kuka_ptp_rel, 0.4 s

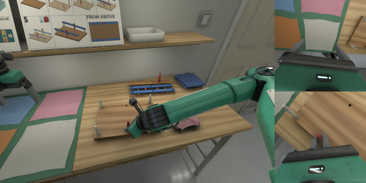R joints 95 35 -109 131 -132 52 -118, 476 -7 51, 40 48 -78, 77 -64 0, 16. L joints 108 68 -90 105 101 -104 39, 528 403 221, 0 0 -100, 1 -100 0, 110. Torso joints 545. Base. Head -7 38. Camera 140 -9 529, 78 -9 -61, -12 -99 0

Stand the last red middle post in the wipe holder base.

R: PTP_REL {A1 0.43, A2 0.28, A3 0.14, A4 0.41, A5 0.48, A6 0.12, A7 -0.08}
R: GRIP(33.6)
